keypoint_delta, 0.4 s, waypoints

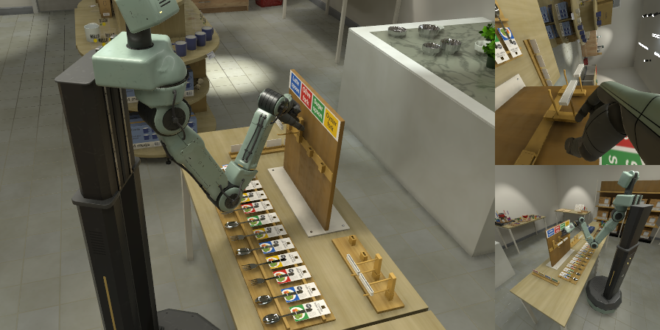R 203 848 1561, 68 70 22, -25 -7 97, 21, tips 19 29 149, 20 84 150, 8 53 86, -14 48 79. Base. Camera 1201, 1 55 83, 100 -2 0

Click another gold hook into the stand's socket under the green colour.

R532514353515483500515483500t500500500i500500501m500500504r500500500 B500500500
